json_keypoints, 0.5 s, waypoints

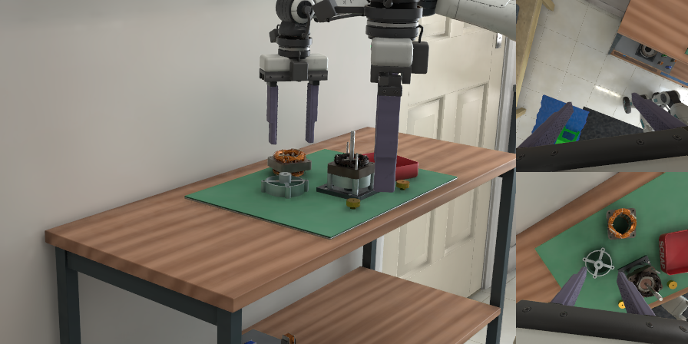R 583 -173 922, 0 0 -100, -92 -38 0, 66. L 408 447 1045, 0 0 -100, 0 -100 0, 128. Base. Camera 432 1514 1343, 12 -95 -28, -99 -13 2
{"right": {"points": [582.6, -173.2, 1041.7, 623.0, -156.7, 921.9, 543.1, -189.6, 921.6]}, "left": {"points": [408.2, 447.4, 1164.6, 408.2, 373.4, 1044.7, 408.1, 521.4, 1044.6]}, "base": [0.0, 0.0, 0.000]}

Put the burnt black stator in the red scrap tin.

{"right": {"points": [487.2, -191.4, 1094.7, 521.5, -149.8, 974.6, 452.4, -233.1, 974.8]}, "left": {"points": [408.1, 447.3, 1164.7, 408.1, 373.3, 1044.7, 408.1, 521.3, 1044.6]}}
